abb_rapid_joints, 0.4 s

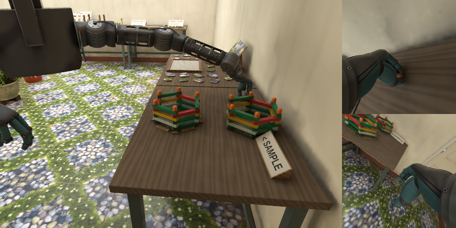R joints 74 39 -69 98 82 -66 -4, 564 -64 953, 0 0 -100, 51 86 0, 61, tips 15 9 125, 23 84 125, 7 84 125, -10 40 66. L joints 58 81 -77 45 65 -54 66, 376 904 817, 0 0 -100, -2 -100 0, 12, tips 15 -31 125, 24 -57 126, 6 -60 126, -10 -40 66. Torso joints 266. Base. Camera 1148 126 1280, -80 37 -48, 42 91 -1
T_ROB_R: MoveAbsJ [74.4,38.7,-68.8,97.9,81.5,-65.7,-4.1], vmax, fine, tool0;
T_ROB_R: g_MoveTo 60.5;
T_ROB_R: Set_thumb [14.8,8.8,124.5];
T_ROB_R: Set_index [23.5,84.4,124.9];
T_ROB_R: Set_middle [6.6,84.2,125.2];
T_ROB_R: Set_ring [-9.8,40.3,65.6];
T_ROB_L: MoveAbsJ [58.2,81.2,-76.6,44.6,64.9,-53.7,66.2], vmax, fine, tool0;
T_ROB_L: g_MoveTo 12.5;
T_ROB_L: Set_thumb [14.8,-31.0,124.9];
T_ROB_L: Set_index [24.0,-56.7,125.9];
T_ROB_L: Set_middle [6.0,-60.2,125.7];
T_ROB_L: Set_ring [-9.7,-39.8,65.6];
Set_torso [266.0];
Set_base [0.0,0.0,0.0];

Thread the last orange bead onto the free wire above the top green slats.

T_ROB_R: Set_thumb [14.7,8.9,124.5];
T_ROB_R: Set_index [23.6,84.7,124.8];
T_ROB_R: Set_middle [6.6,84.7,124.7];
T_ROB_R: Set_ring [-9.8,40.3,65.7];
T_ROB_L: MoveAbsJ [58.8,82.0,-76.2,45.9,64.3,-54.8,66.3], vmax, fine, tool0;
T_ROB_L: g_MoveTo 0.0;
T_ROB_L: Set_thumb [16.6,-46.7,120.4];
T_ROB_L: Set_index [22.9,-52.7,123.4];
T_ROB_L: Set_middle [6.1,-51.9,122.6];
T_ROB_L: Set_ring [-9.8,-40.4,61.5];
Set_base [0.0,-0.1,0.0];
